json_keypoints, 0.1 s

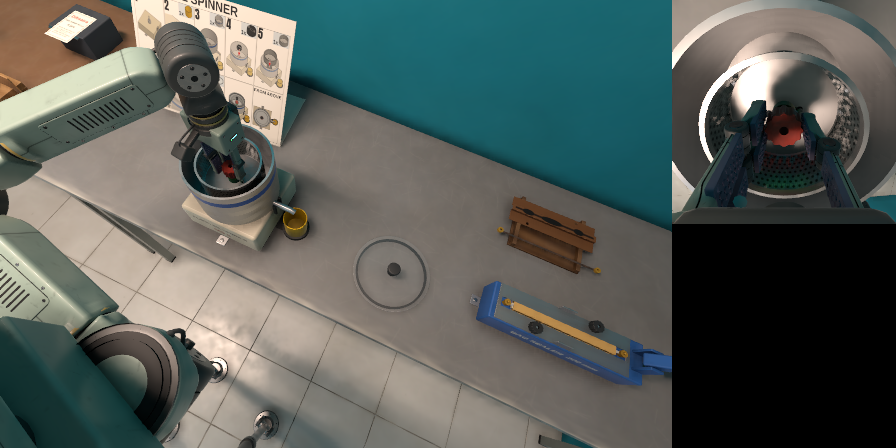R 544 234 171, 0 0 -100, 15 -99 0, 34. Base. Camera 377 -144 726, 35 22 -91, 65 -76 7
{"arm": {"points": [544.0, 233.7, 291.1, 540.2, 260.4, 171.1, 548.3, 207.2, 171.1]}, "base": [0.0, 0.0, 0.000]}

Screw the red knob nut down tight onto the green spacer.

{"arm": {"points": [543.9, 234.0, 292.2, 542.2, 256.1, 172.2, 546.1, 211.9, 172.2]}, "base": [0.0, 0.1, 0.000]}
